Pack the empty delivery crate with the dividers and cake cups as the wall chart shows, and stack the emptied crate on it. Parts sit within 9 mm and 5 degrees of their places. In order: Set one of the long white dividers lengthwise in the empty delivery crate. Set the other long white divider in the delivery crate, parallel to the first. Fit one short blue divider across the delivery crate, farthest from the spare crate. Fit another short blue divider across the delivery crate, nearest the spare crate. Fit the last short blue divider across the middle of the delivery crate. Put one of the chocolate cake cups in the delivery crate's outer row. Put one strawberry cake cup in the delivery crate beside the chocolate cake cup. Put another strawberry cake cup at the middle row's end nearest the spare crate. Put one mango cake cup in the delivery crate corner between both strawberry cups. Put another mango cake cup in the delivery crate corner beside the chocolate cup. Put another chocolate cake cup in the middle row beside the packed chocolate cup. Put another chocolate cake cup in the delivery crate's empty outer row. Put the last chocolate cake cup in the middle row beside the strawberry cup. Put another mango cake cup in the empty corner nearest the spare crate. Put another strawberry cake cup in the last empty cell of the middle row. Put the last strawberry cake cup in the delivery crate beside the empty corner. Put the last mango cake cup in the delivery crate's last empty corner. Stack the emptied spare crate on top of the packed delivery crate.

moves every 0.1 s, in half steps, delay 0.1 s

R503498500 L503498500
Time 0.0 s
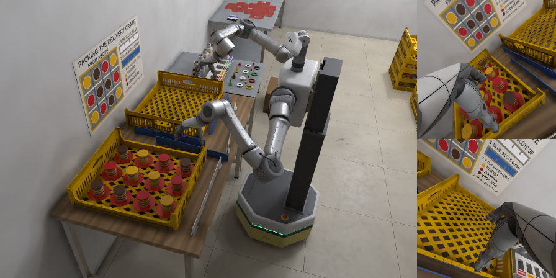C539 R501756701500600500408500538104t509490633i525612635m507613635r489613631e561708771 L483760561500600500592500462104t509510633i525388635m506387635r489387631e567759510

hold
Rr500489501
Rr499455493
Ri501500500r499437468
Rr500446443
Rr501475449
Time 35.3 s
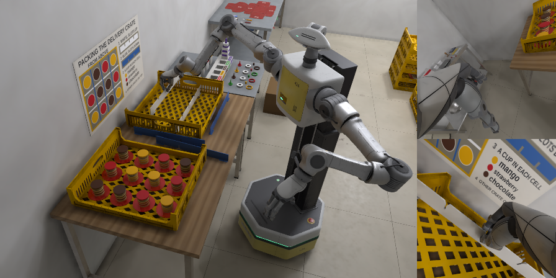C539 R438792717488599503403487520000t517542634i525557635m506556635r489546560e534699748 L569756458500600500584500554104t509510633i525388635m506387635r489387631e676732477

R503582500t496515494e467544481
R503566500t496515494i499493497
R503546500t496515494
R503526500t496515494
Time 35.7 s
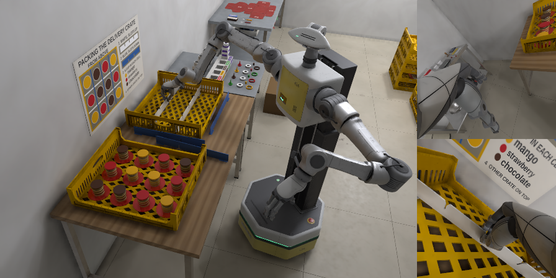C539 R439809717488599503403487520000t517542634i526557635m506555635r489546560e529707745 L569756458500600500584500554104t509510633i525388635m506387635r489387631e676732477

Rt496515495
R503500500t496515495i498494498
Rt496515495
Rt496515494
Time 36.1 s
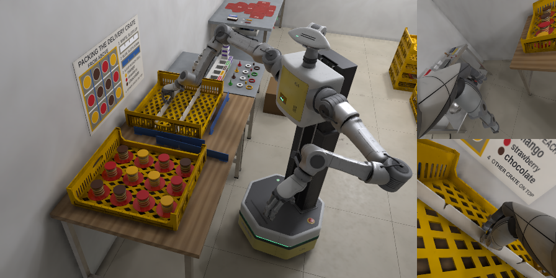C539 R439811717487599503403487520000t517542634i526557635m506556635r489546560e528708745 L569756458500600500584500554104t509510633i525388635m506387635r489387631e676732477

Rt498508498i499496499m500497499
R500498500t500499500i500499500m500499500
Ri500500499m500501500
Ri500501499
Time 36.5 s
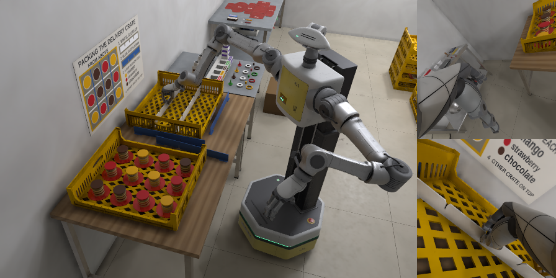C539 R439811717487599503403487520000t517540634i526558636m506556636r489546560e528708745 L569756458500600500584500554104t509510633i525388635m506387635r489387631e676732477

R503500500t500500499m500502499
Rt500499500i500502500m500502500
R501490502t499495500i500505500m500505500
R501472502t499494500i500508500m500508500r500498505
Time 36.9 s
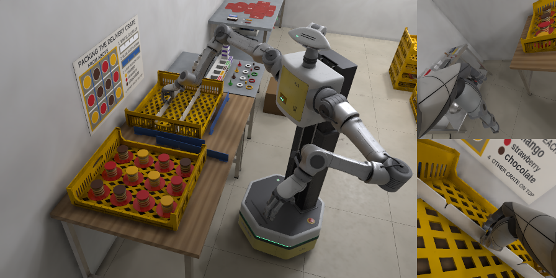C539 R439811717487599503403487520003t517540634i526560635m506558635r489546560e529708745 L569756458500600500584500554104t509510633i525388635m506387635r489387631e676732477

R505450496i500506500r500497507
R508428485500498500500t500499500r500497507
R518424463500494500500r500499506
R531438433500488500500r500500504
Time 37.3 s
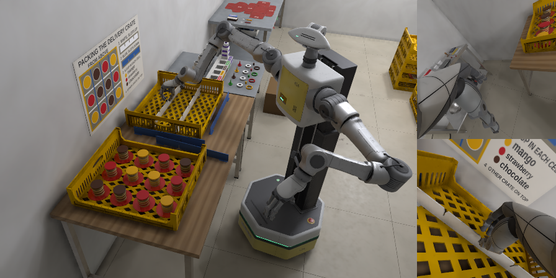C539 R439800715487599503403487519015t516535634i526566635m506566635r489543567e533700748 L569756458500600500584500554104t509510633i525388635m506387635r489387631e676732477

R538458410500478500500e504476499
R540474403500470500500
R540482403499464498500r500500501
R541486405500462497500
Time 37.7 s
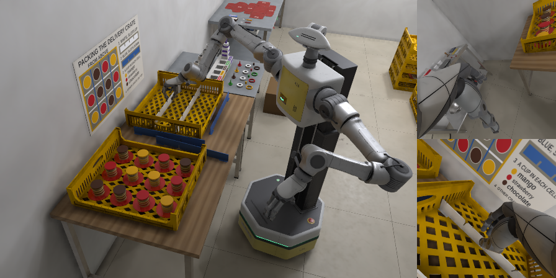C539 R446792698487599501401486505015t516535634i526566635m506566635r489543571e533697747 L569756458500600500584500554104t509510633i525388635m506387635r489387631e676732477

R540484406499460498500
R540484406499460498500
R540486406499460498500e480496483
R540486406499460498500
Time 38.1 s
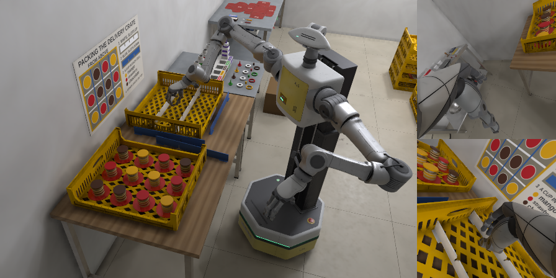C539 R455789678488599498404488477015t516535634i526566635m506566635r489543571e532697746 L569756458500600500584500554104t509510633i525388635m506387635r489387631e676732477

R538484407499462498500
R538484407499462498500
R538484407499460498500
R538484407500460500500e464494462
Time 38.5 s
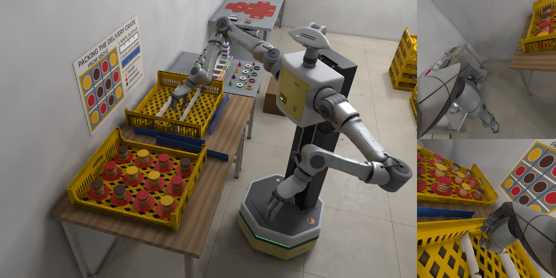C539 R464786655490599494416488447015t516535634i526566635m506566635r489543571e525697740 L569757458500600500584500554104t509510633i525388635m506387635r489387631e676732477

R538484407500462500500e460490455
R538486407500462500500
R540494409499460498500
R540504409499460498500
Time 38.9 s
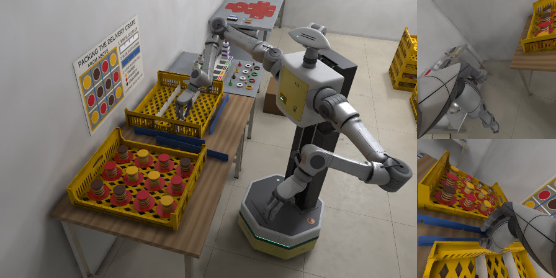C539 R472783634492599492435489425015t516535634i526566635m506566635r489543571e517695731 L569757458500600500584500554104t509510633i525388635m506387635r489387631e676732477

R537522412500462500500
R535546416500466500500
R530566431499472498500
R520578456499480498500
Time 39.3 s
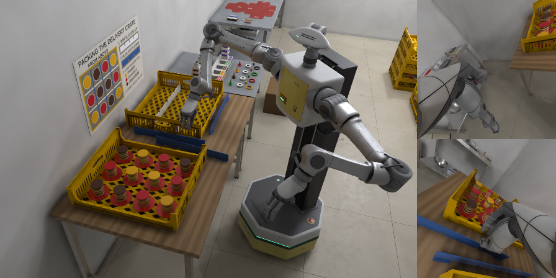C539 R480790615495599491458490410015t516535634i526566635m506566635r489543571e507702717 L569757457500600500584500554104t509510633i525388635m506387635r489387631e676732477

R511574479499490498500
R506556495498496501500e491552487
R503532500
R501512502
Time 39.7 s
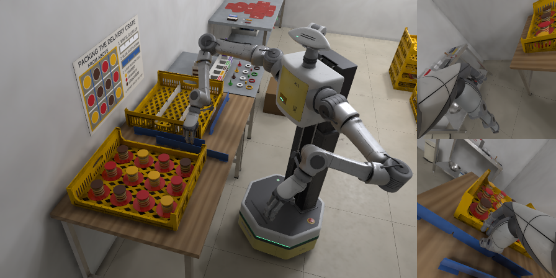C539 R482804611496599490465490407015t516535634i526566635m506566635r489543571e504713714 L569756458500600500584500554104t509510633i525388635m506387635r489387631e677732477

hold
hold
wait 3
R501498504
hold
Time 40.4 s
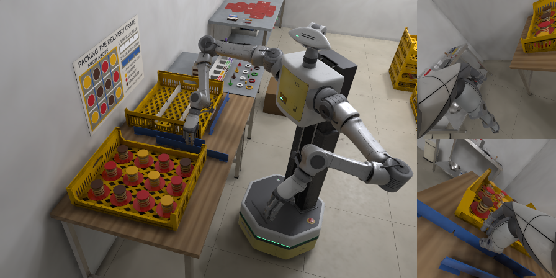C539 R482805610496599490464489407015t516535634i526566635m506566635r489543571e504713714 L569757457500600500584500554104t509510633i525388635m506387635r489387631e676732477

hold
hold
Re500506500
Re505528509
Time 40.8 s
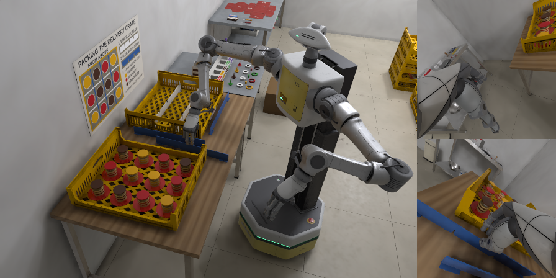C539 R482805611496599490464489407015t516535634i526566635m506566635r489543571e505713714 L569757457500600500584500554104t509510633i525388635m506387635r489387631e676732477

Re512544519
Re516552524
Re517556522
Re519562518
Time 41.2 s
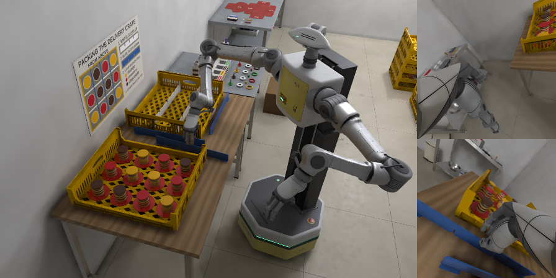C539 R482805611496599490464489407015t516535634i526566635m506566635r489543571e508723719 L569757458500600500584500554104t509510633i525388635m506387635r489387631e676732477

Re522566518
Re523570514
Re526574512
Re529580506
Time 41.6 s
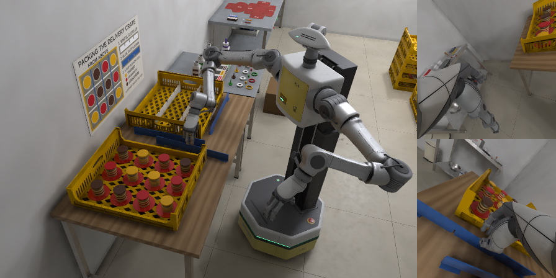C539 R482805611496599490464489407015t516535634i526566635m506566635r489543571e513738723 L569757457500600500584500554104t509510633i525388635m506387635r489387631e676732477

Re535590501
Re540598494
Re542600484
Re544598477
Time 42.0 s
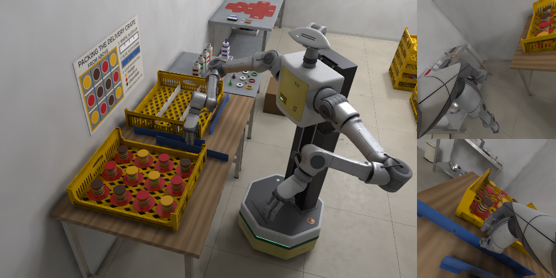C539 R482805611496599490465489407015t516535634i526566635m506566635r489543571e521758723 L569757458500600500584500554104t509510633i525388635m506387635r489387631e676732477

Re531570478
hold
hold
hold
